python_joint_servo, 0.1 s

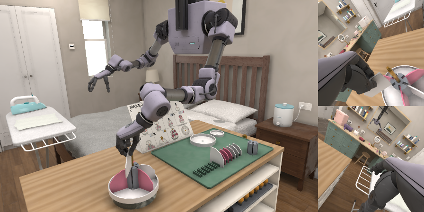R joints -23 54 126 19 -51 44, 439 -412 345, 19 2 -98, 98 -7 19, 96, tips 15 -12 123, 26 105 124, 5 106 125, -16 106 122, -40 102 103. L joints 26 7 75 36 -72 -47, 609 244 223, 6 -5 -100, -73 68 -7, 0, tips 14 -39 124, 21 -53 126, 5 -53 125, -12 -42 56, -28 -40 51. Torso joints 679. Base. Camera 953 916 603, -57 -78 -26, -80 60 -4
right.servo_j([-0.397, 0.947, 2.201, 0.331, -0.886, 0.765])
right.gripper.move(0.096)
right.move_thumb(0.015, -0.012, 0.123)
right.move_index(0.026, 0.105, 0.124)
right.move_middle(0.005, 0.106, 0.125)
right.move_ring(-0.016, 0.106, 0.122)
right.move_little(-0.040, 0.102, 0.103)
left.servo_j([0.460, 0.127, 1.306, 0.624, -1.251, -0.812])
left.gripper.move(0.000)
left.move_thumb(0.014, -0.039, 0.124)
left.move_index(0.021, -0.053, 0.126)
left.move_middle(0.005, -0.053, 0.125)
left.move_ring(-0.012, -0.042, 0.056)
left.move_little(-0.028, -0.040, 0.051)
torso.move(0.679)
base.move(0.000, 0.000, 0.000)

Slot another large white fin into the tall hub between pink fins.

right.servo_j([-0.397, 0.949, 2.200, 0.331, -0.885, 0.767])
left.servo_j([0.459, 0.117, 1.307, 0.596, -1.251, -0.773])
left.move_thumb(0.017, -0.055, 0.119)
left.move_index(0.020, -0.044, 0.122)
left.move_middle(0.005, -0.046, 0.122)
left.move_little(-0.027, -0.039, 0.052)
